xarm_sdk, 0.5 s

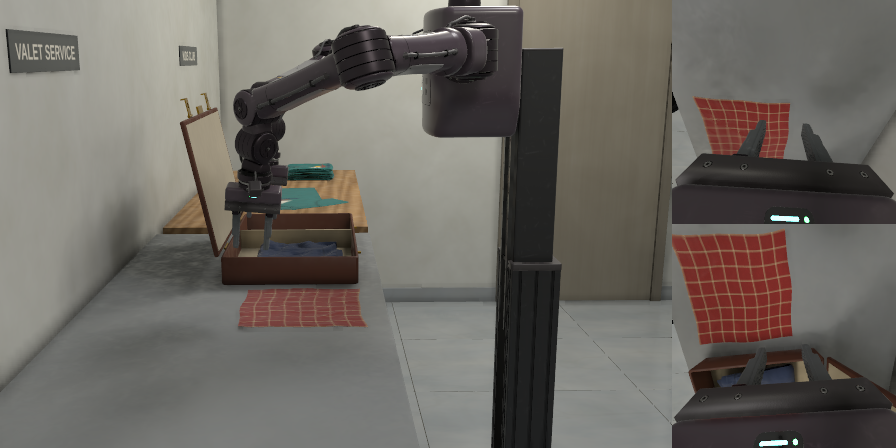R 524 -84 205, 9 9 -99, 100 3 9, 50. L 516 210 204, 9 -14 -99, 100 3 9, 51. Base. Camera 333 1733 571, 1 -98 -21, -100 0 0
right.set_servo_cartesian([523.6, -83.9, 205.4, 174.8, -5.1, 92.4])
right.set_gripper_position(386)
left.set_servo_cartesian([516.0, 210.2, 204.0, 174.9, 8.0, 91.2])
left.set_gripper_position(390)
base.move(0.0, 0.0, 0.0)

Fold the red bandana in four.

right.set_servo_cartesian([523.4, -84.3, 183.1, 174.7, -5.0, 92.4])
left.set_servo_cartesian([515.3, 210.4, 181.0, 174.9, 8.0, 91.2])
base.move(-0.1, -0.1, 0.0)
